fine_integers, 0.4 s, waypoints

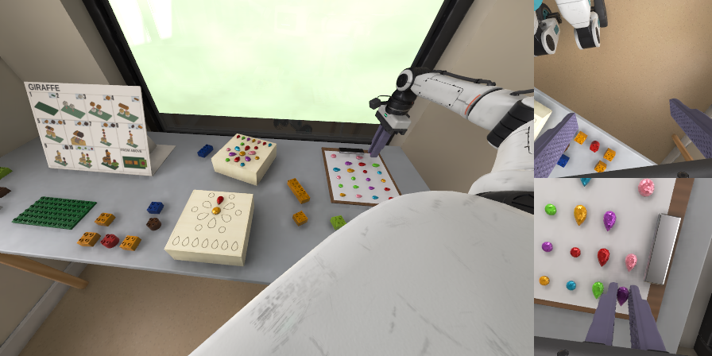R 325 -716 43, 1 0 -100, 76 -65 0, 16. L 344 289 299, 0 0 -100, 0 100 0, 128. Base. Head -37 46. Camera 134 -49 472, 55 -42 -72, -61 -80 0
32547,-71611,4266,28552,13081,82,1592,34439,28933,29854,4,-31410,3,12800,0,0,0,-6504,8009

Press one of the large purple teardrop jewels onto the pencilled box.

33965,-63020,9112,24152,20084,36,0,34438,28955,29823,3,-31412,10,12800,-4,0,3,-6486,8009
